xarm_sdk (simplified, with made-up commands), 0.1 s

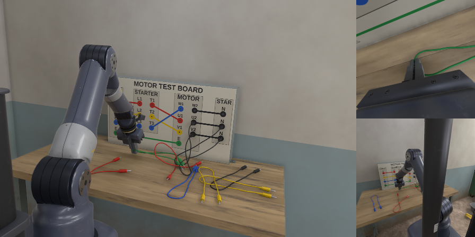R 645 104 26, 41 -2 -91, -4 -100 0, 2. Base. Camera -459 -458 503, 92 30 -25, 32 -94 5
arm.set_servo_cartesian([645.4, 103.5, 26.4, 179.8, -24.4, -2.1])
arm.set_gripper_position(17)
base.move(0.0, 0.0, 0.0)

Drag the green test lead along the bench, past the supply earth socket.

arm.set_servo_cartesian([643.2, 138.2, 29.5, 179.8, -25.4, 0.4])
arm.set_gripper_position(0)
base.move(0.1, 0.0, 0.0)
